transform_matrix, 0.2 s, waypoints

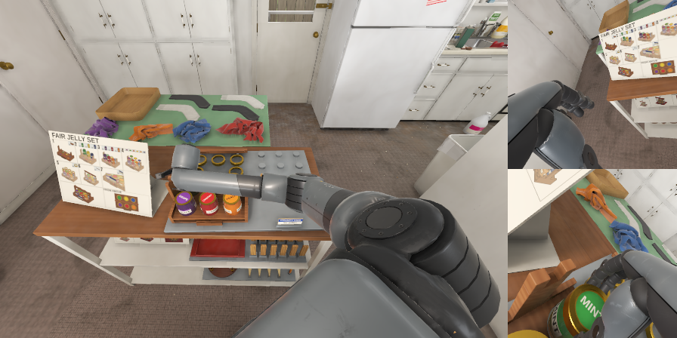R 677 -117 117, 0 0 -100, 99 -14 0, 62, tips 15 8 124, 27 86 125, 6 87 124, -13 40 60. L 413 421 445, 0 0 -100, -100 0 0, 96, tips 17 13 122, 29 -106 123, 6 -107 125, -18 -107 121. Base. Head -35 46. Camera 113 -45 694, 57 -40 -72, -57 -82 0
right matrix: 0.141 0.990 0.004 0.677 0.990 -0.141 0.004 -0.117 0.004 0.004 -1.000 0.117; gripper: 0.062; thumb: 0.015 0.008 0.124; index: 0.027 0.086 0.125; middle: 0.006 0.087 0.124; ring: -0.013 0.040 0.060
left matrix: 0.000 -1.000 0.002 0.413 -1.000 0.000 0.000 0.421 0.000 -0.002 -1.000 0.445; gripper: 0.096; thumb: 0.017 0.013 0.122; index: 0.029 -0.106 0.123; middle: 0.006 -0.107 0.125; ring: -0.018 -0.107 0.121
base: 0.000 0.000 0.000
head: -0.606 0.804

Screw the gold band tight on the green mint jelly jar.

right matrix: 0.494 0.870 -0.007 0.675 0.870 -0.494 0.002 -0.119 -0.002 -0.007 -1.000 0.103; gripper: 0.047; thumb: 0.019 0.040 0.119; index: 0.026 0.069 0.124; middle: 0.006 0.071 0.122; ring: -0.013 0.041 0.058
left matrix: 0.000 -1.000 0.000 0.416 -1.000 0.000 0.000 0.421 0.000 0.000 -1.000 0.444
head: -0.605 0.803
